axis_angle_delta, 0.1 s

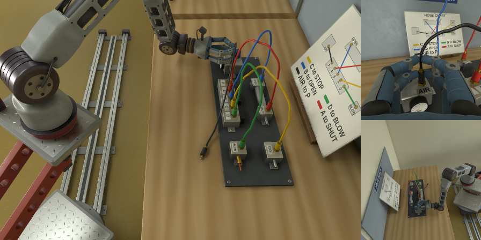R 877 -336 106, 36 -93 0, -93 -36 -1, 2, tips 19 -9 143, 18 9 142, -18 13 143, -18 -12 143. Base. Camera 18 -694 828, 51 36 -78, 58 -82 0

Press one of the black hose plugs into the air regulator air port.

position: 0.0 -0.3 -0.3; rotation: 0.70 0.70 0.08 0.9; gripper: 0.0; thumb: 0.0 2.9 -1.9; index: 0.0 -4.0 -3.0; middle: 0.0 -4.4 -3.2; ring: 0.0 4.3 -3.2
base: 0.0 0.0 0.0
